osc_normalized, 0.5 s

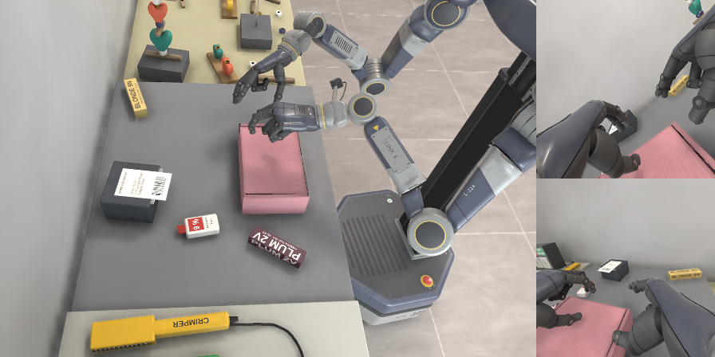R 544 -137 136, 14 72 -68, 99 -9 12, 85, tips 15 20 124, 22 118 119, 4 122 122, -10 40 66, -22 39 59. L 570 -32 138, 54 -11 -83, -81 18 -55, 45, tips 15 -17 125, 24 -77 126, 6 -77 126, -10 -40 66, -21 -39 59. Base. Camera 788 624 888, -21 -56 -80, -97 22 10

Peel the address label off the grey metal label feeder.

[0.009, 0.001, 0.025, -0.237, -0.058, -0.178, -0.77, 0.000, 0.000, 0.000, 0.000, 0.000, 0.000, 0.000, 0.000, 0.000, 0.000, 0.000, 0.000, 0.000, 0.000, 0.000, 0.722, 0.169, -0.088, -0.053, -0.162, -0.049, 0.06, 0.000, 0.000, 0.000, 0.000, 0.000, 0.000, 0.000, 0.000, 0.000, 0.000, 0.000, 0.000, 0.000, 0.000, 0.000, 0.000, 0.000, 0.000]
